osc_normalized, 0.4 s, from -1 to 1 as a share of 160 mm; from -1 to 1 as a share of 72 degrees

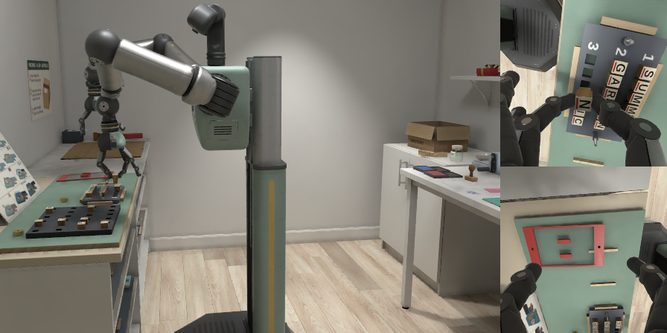R 511 -411 202, -1 -1 -100, -100 -1 1, 100, tips 0 -59 145, 23 101 130, 0 58 147, -23 102 129. L 407 -1 102, -5 1 -100, 99 11 -5, 13, tips 0 16 144, 23 -78 145, 0 -14 146, -23 -77 145. Base. Camera 216 1772 454, -15 -97 -19, -99 16 0

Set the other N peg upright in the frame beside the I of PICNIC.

[0.000, 0.000, 0.000, 0.000, 0.000, 0.000, -0.59, 0.000, 0.000, 0.000, 0.000, 0.000, 0.000, 0.000, 0.000, 0.000, 0.000, 0.000, 0.000, 0.004, -0.165, -0.170, -0.001, -0.003, -0.072, 1.00, 0.000, 0.000, 0.000, 0.000, 0.000, 0.000, 0.000, 0.000, 0.000, 0.000, 0.000, 0.000, 0.000, 0.000, 0.000]
